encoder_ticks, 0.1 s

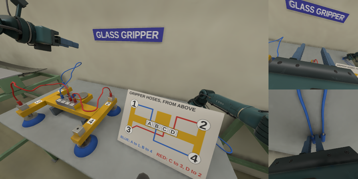R joints 76 37 -89 42 -83 62 151, 644 -358 14, 24 16 -96, -53 85 1, 15. L joints 106 75 -68 105 -93 57 17, 537 327 483, 89 -31 -34, -33 -94 0, 56. Torso joints 372. Base. Camera 119 7 523, 85 7 -52, 8 -100 0
2911,2467,1035,2529,1099,2755,3761,15,3251,2896,1274,3247,985,2694,2240,56,372,0,0,2048

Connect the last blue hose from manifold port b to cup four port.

2919,2471,1034,2536,1099,2765,3764,0,3251,2896,1274,3247,985,2694,2239,56,372,0,0,2048
